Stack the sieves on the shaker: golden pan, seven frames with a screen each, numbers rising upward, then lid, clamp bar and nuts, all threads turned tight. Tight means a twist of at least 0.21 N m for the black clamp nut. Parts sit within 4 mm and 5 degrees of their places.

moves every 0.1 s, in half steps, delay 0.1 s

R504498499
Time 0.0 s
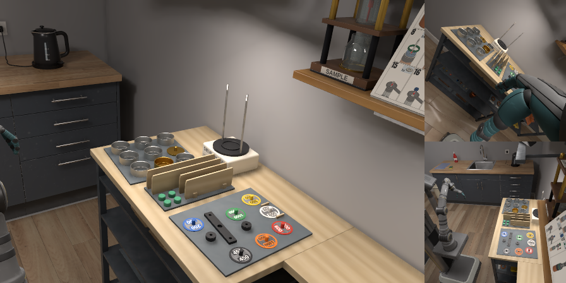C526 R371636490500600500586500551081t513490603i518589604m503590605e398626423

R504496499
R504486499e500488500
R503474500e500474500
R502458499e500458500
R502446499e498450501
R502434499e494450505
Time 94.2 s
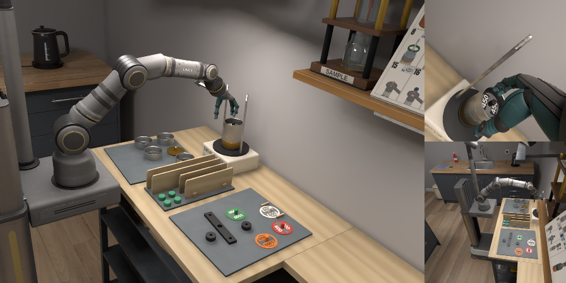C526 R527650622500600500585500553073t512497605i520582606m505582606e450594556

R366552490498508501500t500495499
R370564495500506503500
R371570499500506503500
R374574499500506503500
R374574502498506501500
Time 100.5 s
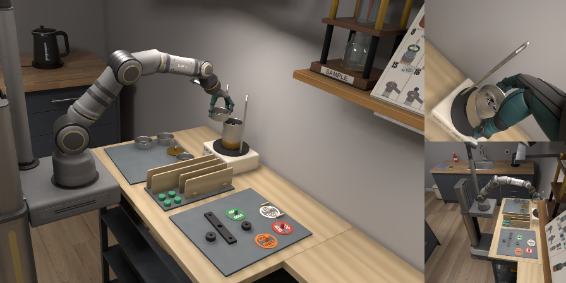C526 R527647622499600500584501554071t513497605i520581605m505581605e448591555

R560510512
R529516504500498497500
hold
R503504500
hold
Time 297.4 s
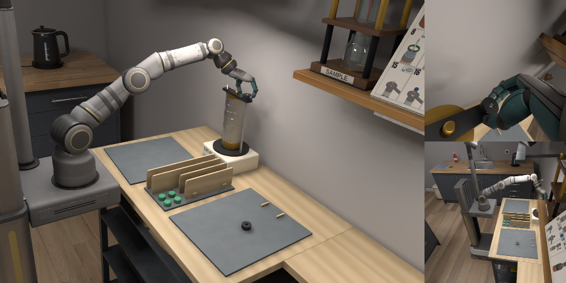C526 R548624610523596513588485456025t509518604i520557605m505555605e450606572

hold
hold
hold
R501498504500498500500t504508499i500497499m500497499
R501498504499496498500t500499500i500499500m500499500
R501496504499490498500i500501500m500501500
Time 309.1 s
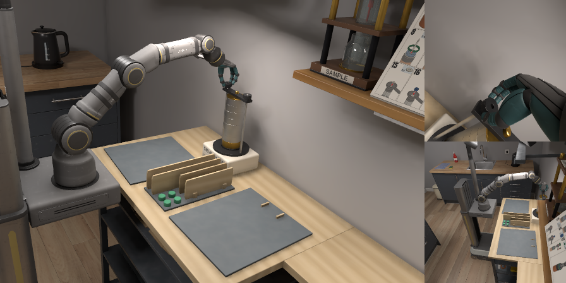C526 R531622638515598510581482556025t513519605i520557605m505558605e446596565

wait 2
R502500499500508500500
R502500499500516500500t501515496m500492497
R501500502500530500500t501517495i499492498m500491497
R501500502502540499500
R501500502502548499500
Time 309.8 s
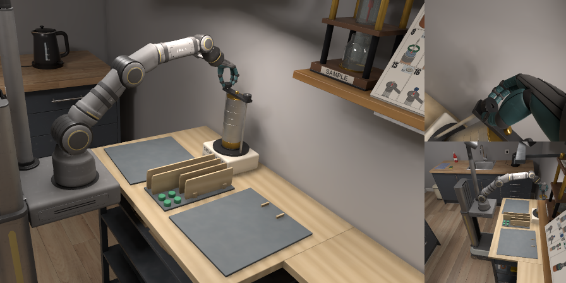C526 R531622638515598509585482550025t513520604i520557605m505558605e446596567

R503500500502550499500t502519495i499492498m500490496
R503500500500546500500t503520494i499491498
R503500500500536500500
R502500499500524500500
R502500499
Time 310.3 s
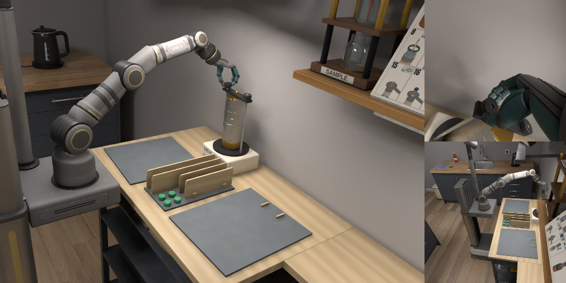C526 R531622638517598504596482520025t512520604i520556605m505558605e445603575

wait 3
Rt502515496i499494498m500492497
Rt501505499i500498499m500497499
Rt500499500i500501500m500501500
Rt500499500i500501500m500501500
Rt500499500i500502500m500502500
Rt500498500i500502500m500502500
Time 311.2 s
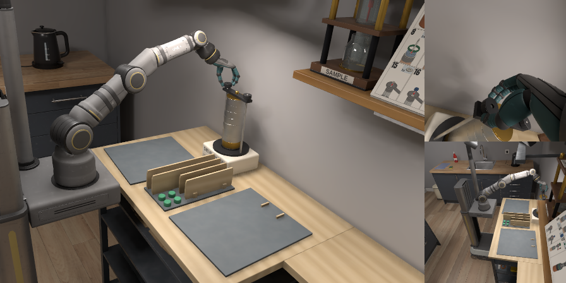C526 R531622638517598503597482515029t512517604i521558605m506560605e446605576

Rt500496500i500506500m500504500
Rt501496500
Rt501498500i499504500
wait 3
R502498499502500499500
R500498497509500498500
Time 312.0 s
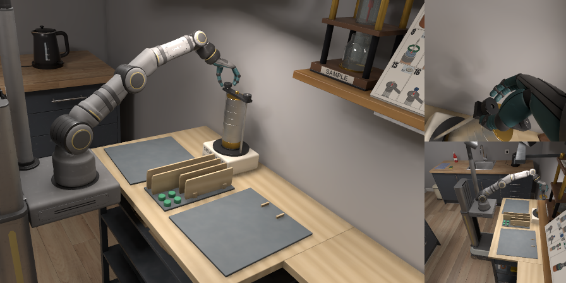C526 R531622638517598503597482515037t513514604i520564605m506564605e446605576

R500498494517498496500
R499500493522498495500
R498500491523494493500
R499500493512476492500
R500500494501452492500
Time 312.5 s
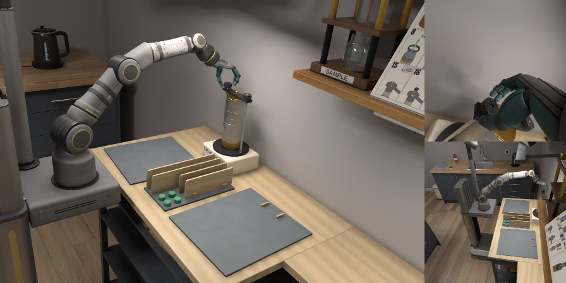C526 R531622637520597513597478514037t513514604i520564605m506564605e441596571

R500502497487420488500
R502502499477398482500
R502500499475382479500
R503494500475378477500
R504492499479386478500
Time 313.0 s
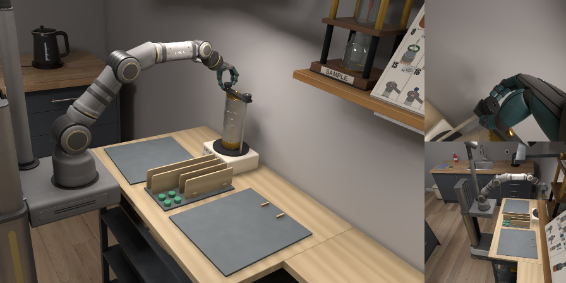C526 R530623637520597516573474563037t513514604i520564605m506564605e445592560

R503492497483404483500
R503496495491436489500
hold
hold
hold
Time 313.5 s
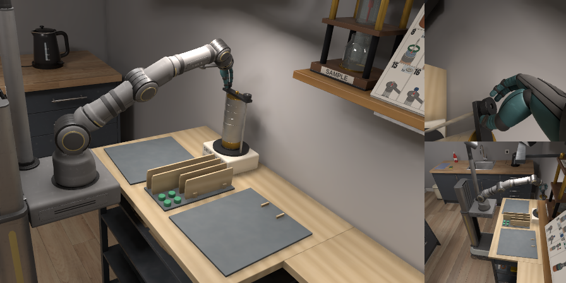C526 R531622637521596518520478595037t513514604i520564605m506564605e458605560

hold
hold
R502500499500502500500t500506500i500495500m500495500
R500500500500504500500
R499500498500506500500m500495500
R499500498501510502500t500499500i500496500m500495500
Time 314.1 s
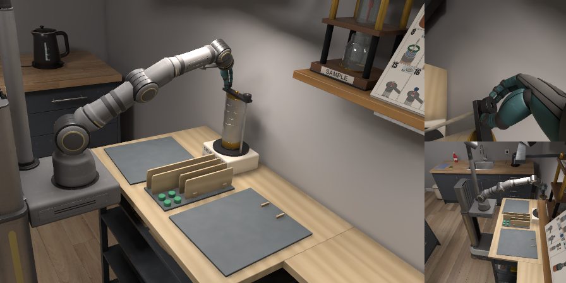C526 R531622637521596518520478595030t513517604i520560605m506560605e458605560

R500500500505528506500i500496500m500495500
R500500500511550509500i500498500m500500499
R500500497517578514500t501507499m500498499
R500500497521600519500t501513498i500498499m500496498
R500498497525612521500t501516497i499496499m499493498
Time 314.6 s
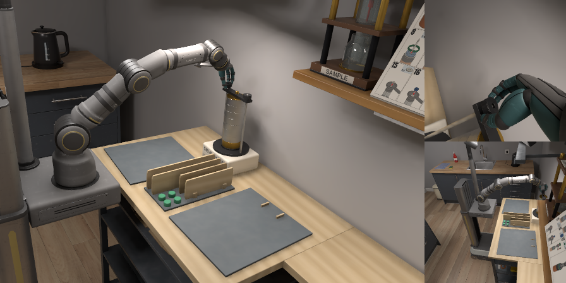C526 R531622637521596517550475583028t512517604i520558605m506558605e452597557

R502496499528618521500t502513497i499495498
R503496497527620519500t502513497i499493498m499491497
R503494497527620519500
R502494499524610516500
R502494499520594512500
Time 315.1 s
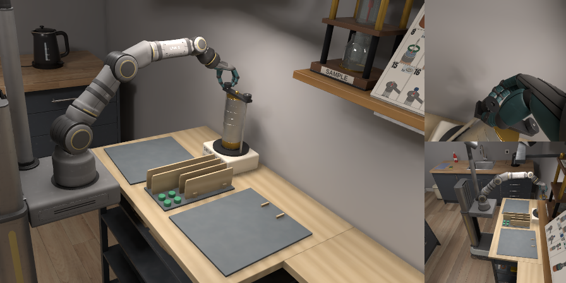C526 R531623637519597517597479513025t513519604i521558605m505557605e440593568

R499494498514562507500m501494498
hold
hold
hold
hold
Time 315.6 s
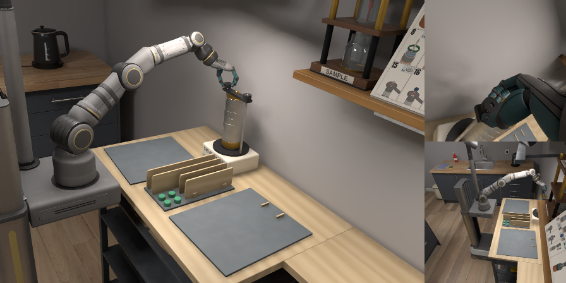C526 R531623637521596517596483478026t511519604i521557605m506557605e443604578

hold
hold
R499494498
R497492497t504514497
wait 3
Rt501507498i499497499m500497499
R499494498499494498500t499500500i500499500m500499500
R499494498496478495500t500499500i500501500m500501500
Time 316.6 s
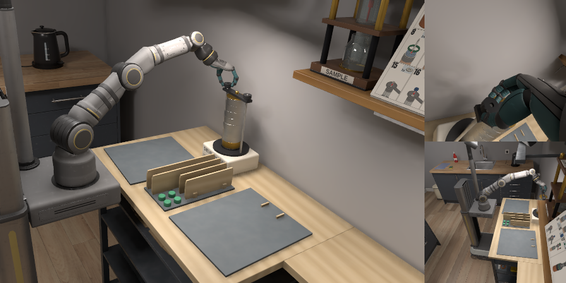C526 R531622637521596518596483478026t512519604i521558605m506557605e443604578

R499496498491458492500t500498500i500501500m500501500
R499500498484426487500t500498500i500502500m500502500e481428437
R499502498477398482500t500497500i500503500m500502500
R499502498475380479500t500497500i500503500m500503499
R497500500472372476500t500498500i500503500m500504500
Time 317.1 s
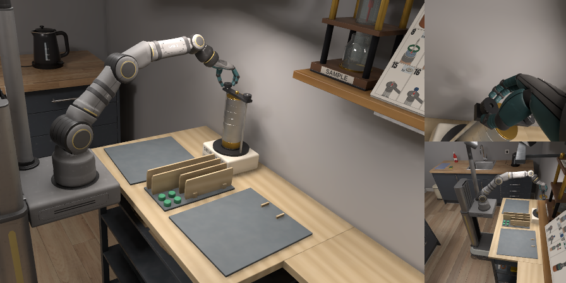C526 R531622637520596517596477515032t512516604i521560605m506560606e440594569

R500498500472370476500m500503500
R503494500475372477500
R503494497480388480500
R505494496486410483500t501500500i499501500
R503498495491442489500
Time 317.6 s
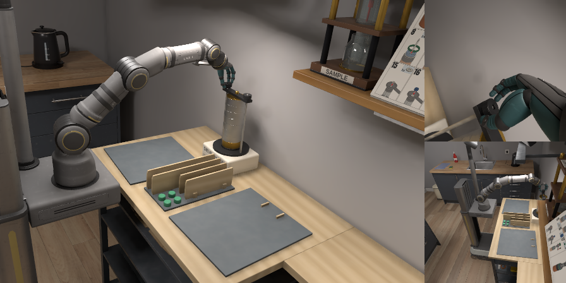C526 R530622638521596516543476587037t512514604i521563605m506564605e452597557

hold
hold
hold
hold
hold
